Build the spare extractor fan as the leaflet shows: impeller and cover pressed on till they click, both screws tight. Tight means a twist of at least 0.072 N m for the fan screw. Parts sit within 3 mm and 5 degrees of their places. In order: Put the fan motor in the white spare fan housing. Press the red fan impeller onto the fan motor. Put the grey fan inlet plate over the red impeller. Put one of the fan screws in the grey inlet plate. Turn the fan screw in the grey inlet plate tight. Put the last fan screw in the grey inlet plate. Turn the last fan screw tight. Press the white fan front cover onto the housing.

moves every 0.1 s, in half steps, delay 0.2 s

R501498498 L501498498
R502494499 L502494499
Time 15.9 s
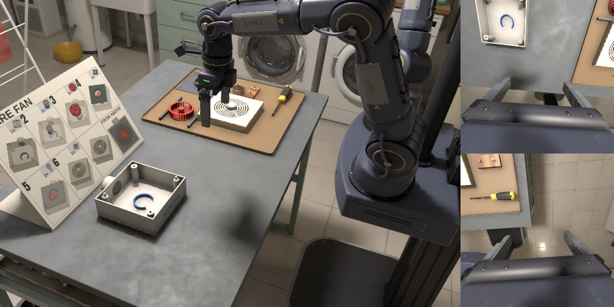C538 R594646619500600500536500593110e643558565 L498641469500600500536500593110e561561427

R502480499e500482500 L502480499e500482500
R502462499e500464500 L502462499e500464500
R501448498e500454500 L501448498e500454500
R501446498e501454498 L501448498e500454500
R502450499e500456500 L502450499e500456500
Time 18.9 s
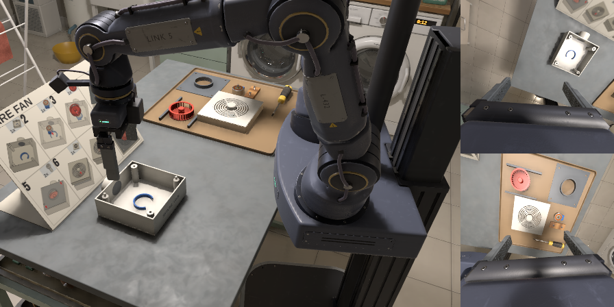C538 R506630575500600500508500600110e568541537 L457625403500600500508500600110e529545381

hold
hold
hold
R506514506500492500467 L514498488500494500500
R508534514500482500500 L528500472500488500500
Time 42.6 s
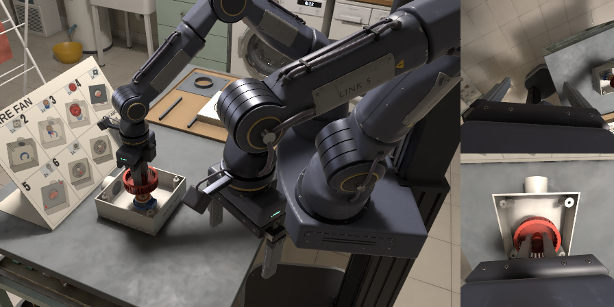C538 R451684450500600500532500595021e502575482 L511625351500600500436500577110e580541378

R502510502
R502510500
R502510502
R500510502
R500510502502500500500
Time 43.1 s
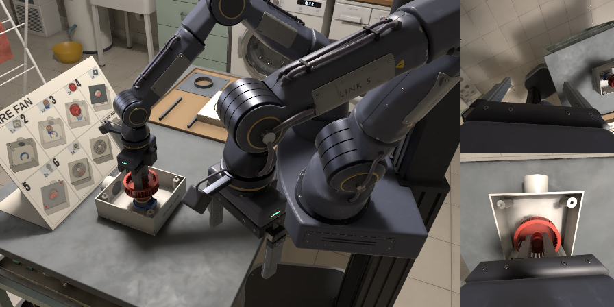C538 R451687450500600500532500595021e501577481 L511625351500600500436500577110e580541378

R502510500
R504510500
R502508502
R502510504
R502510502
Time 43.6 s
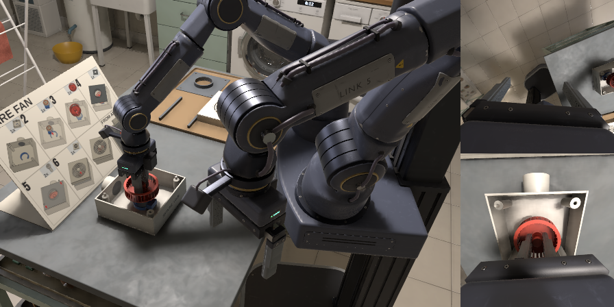C538 R451689450500600501532499595021e500578480 L511625351500600500436500577110e580541378

R502510502
R502510500
R502510502
R502510502
R502510502
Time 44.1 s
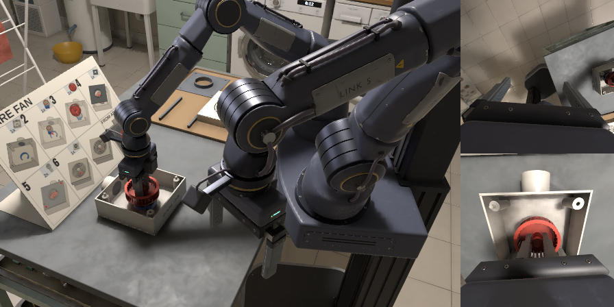C538 R451693450500600501532499595021e499580480 L511625351500600500436500577110e580541378

R502510500
R502512502
R502516502
R502520502
R502526502
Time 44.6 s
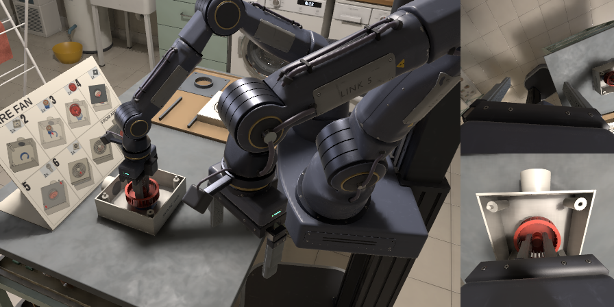C538 R451694450500600501532499595021e499581480 L511625351500600500436500577110e580540378

R502528502
R502532502
R502538502
R502540502
R500500502
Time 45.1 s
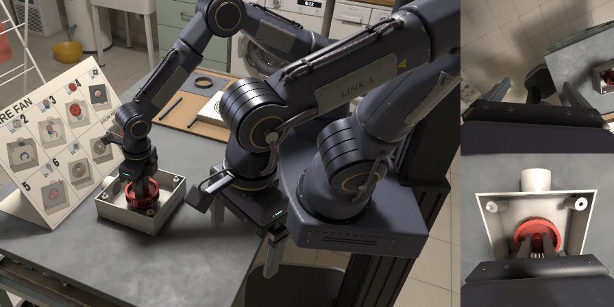C538 R451694450499600501533500595021e499582479 L511625352499600500436500577110e580540378

hold
R500502500500500500500
hold
L504498502
hold
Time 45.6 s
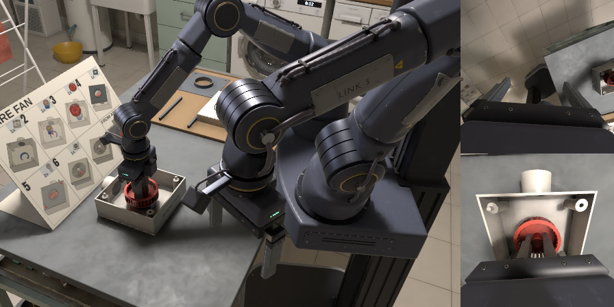C538 R450694450500600501533499595021e499582479 L510625351500600500436500577110e580541378

R502498502
hold
hold
hold
R502498502500500500513
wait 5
R502496500
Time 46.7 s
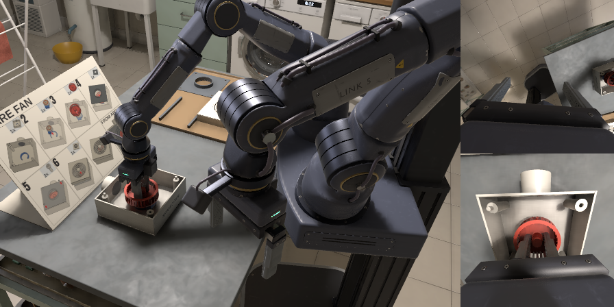C538 R450694450500600501533500595034e499582480 L511625351500600500436500577110e580541378

R504484500
R506464502
R506438506
R506422514500500500540
R510428542500500500540
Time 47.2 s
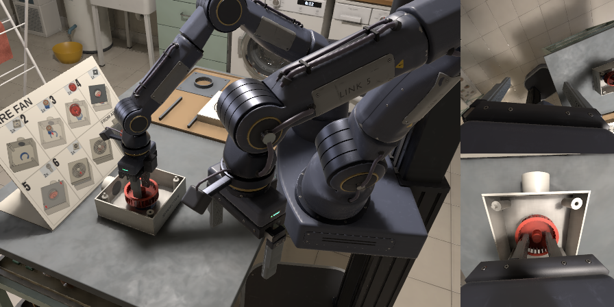C538 R451690450499600501533500595034e500579480 L511626351500600500436500577110e580541378

R515452574500500500540
R521478598500502498540
R523492610500502498540
R523500612500502500540
R525500612500500500536
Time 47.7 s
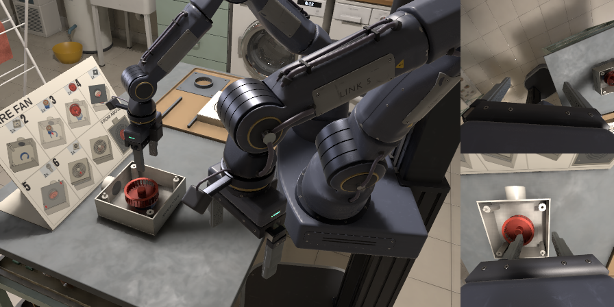C538 R454677469500600501533499594074e506565494 L511625351500600500436500577110e580541378

R525500614
R525500612500502500500
R525500614
R525500612
R523500614
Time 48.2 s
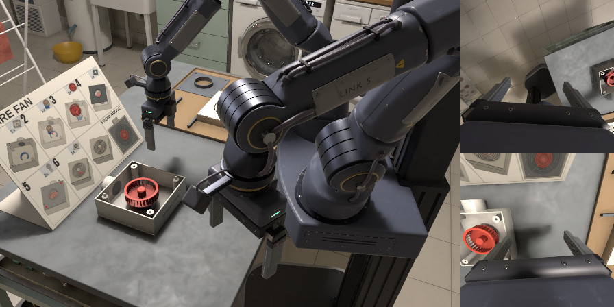C538 R460677497500600500534500594110e511560511 L511625351500600500436500577110e580541378

R523500612500502500500
R525500614
R525502614
R525500614
R523500612500502500500
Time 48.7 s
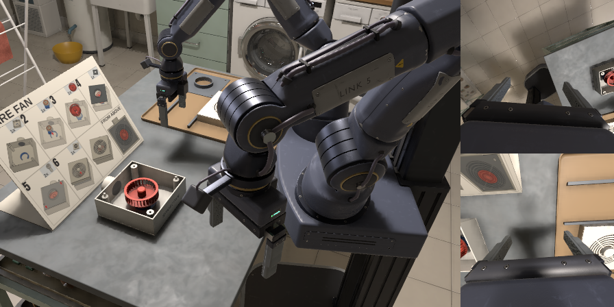C538 R465678527500600500535500594110e516559527 L511625352500600500436500577110e580541378

R525500614
R523500612
R523500612
R523500612500502500500
R525500610
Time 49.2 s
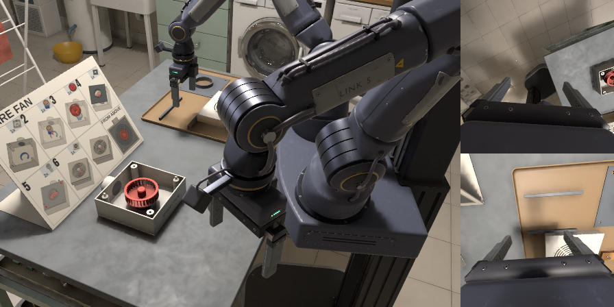C538 R471678555500600500536500593110e522561541 L511625352500600500436500577110e580541378

R525500612
R525500612
R525502612500502500500
R523502612
R523504608
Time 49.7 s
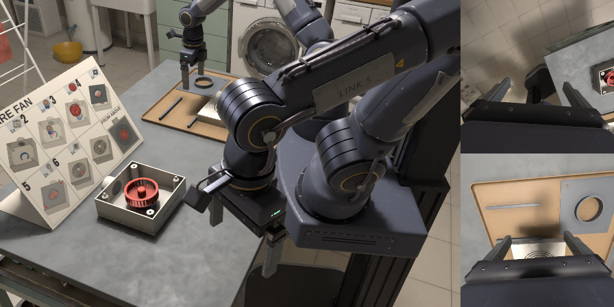C538 R476678584500600499537501593110e526568554 L511625352500600500436500577110e580541378

R523512606502502500500
R521522594
R517528574
R513526556
R510520536
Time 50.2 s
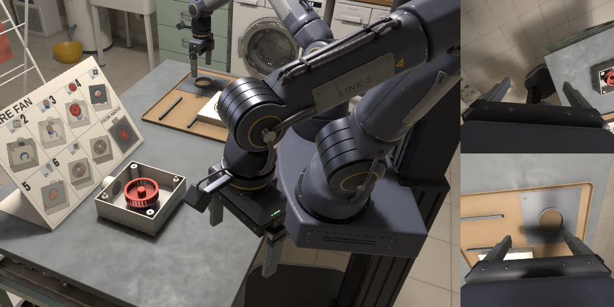C538 R481683610500600499538501593110e527580564 L511625352500600500436500577110e580541378

R506514524
R504508514
R504506510500502500500
R502504506
hold
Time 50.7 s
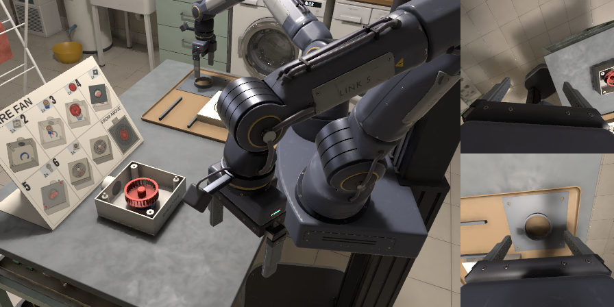C538 R482687616500600500538500593110e527585568 L511625352500600500436500577110e580541378

R502500500
R502498500
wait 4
R500498496
hold
hold
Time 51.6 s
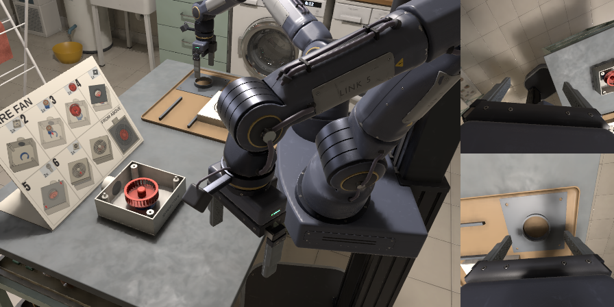C538 R483687617500600499539500592110e527587568 L511625352500600500436500577110e580541378

hold
R500510496500498500482
R498524496
R498540496
R500546498502500500500
R502540498
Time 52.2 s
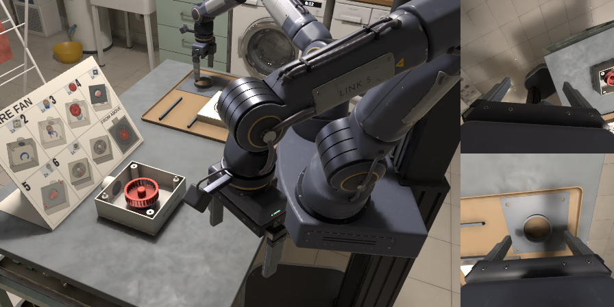C538 R482691616500600499538500593100e526590569 L511625352500600500436500577110e580541378

R502528498
R502518498
R502512498
R502506498
R500504500
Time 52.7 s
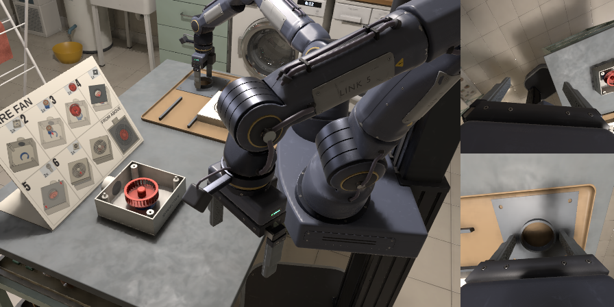C538 R482699616500600500538500593092e524594569 L511625352500600500436500577110e580541378

hold
R502500498500500500460
R502498498500500500460
R502498498500500500460
hold
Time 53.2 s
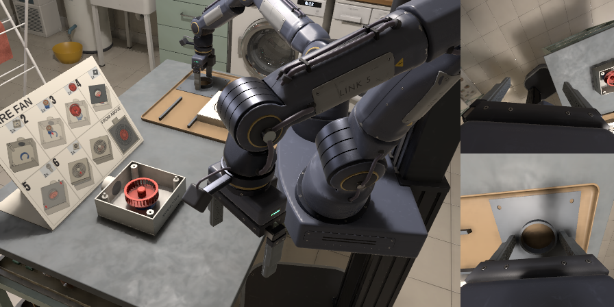C538 R482701616500600500538500593092e524595570 L511625352500600500436500577110e580541378

R502498500500500500460
R502498500500500500460
R502498498500500500490
R502498498500500500490
R502488498500500500490
R502472500
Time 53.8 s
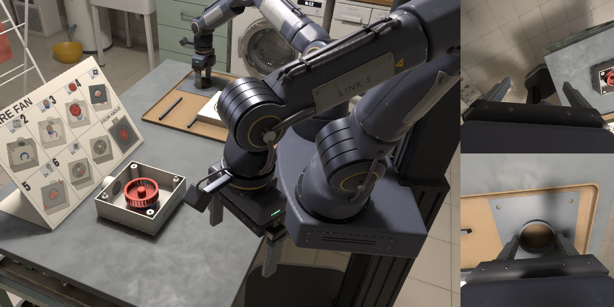C538 R482700616500600500538500593075e524595570 L511625352500600500436500577110e580541378

R500444500
R500418498
R498412484500504500500
R494426460500512500500
R489452430500520500500
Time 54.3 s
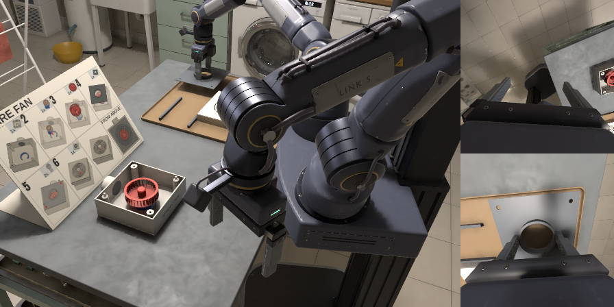C538 R482688616500600500538500592075e526588568 L511625352500600500436500577110e580541378

R483476404500526500500
R483492392500528500500
R481496384500532500500
R481496388500532500500
R481496386498532500500e487468452
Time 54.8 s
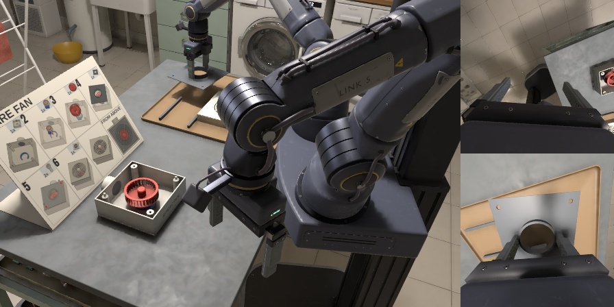C538 R478680592500600501559499581075e525570555 L511625352500600500436500577110e580541378

R481496390498530500500e487472452
R481494386500532500500e483474448
R481496386500532500500e479476442
R481496388500532500500
R481496388498532500500
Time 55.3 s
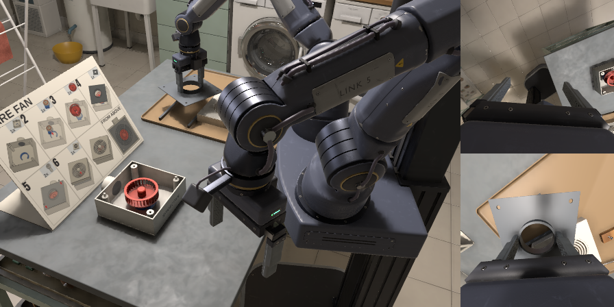C538 R472679563500600501579499561075e520563541 L511625352500600500436500577110e580541378

R481496388498530500500
R481498388500530500500
R481496386500532500500
R481496386500532500500
R481496388500532500500
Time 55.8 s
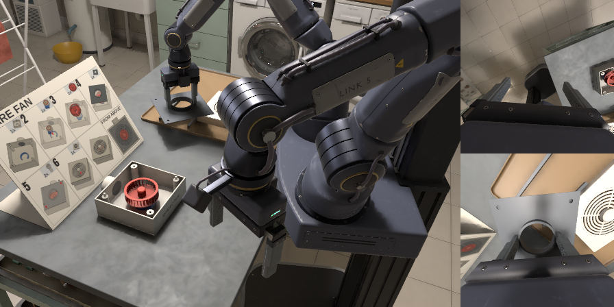C538 R468679537500600500592500540075e516560527 L511625352500600500436500577110e580541378

R481496390500530500500
R481496390498532500500
R481496388498532500500
R481496388500532500500
R481496388500532500500
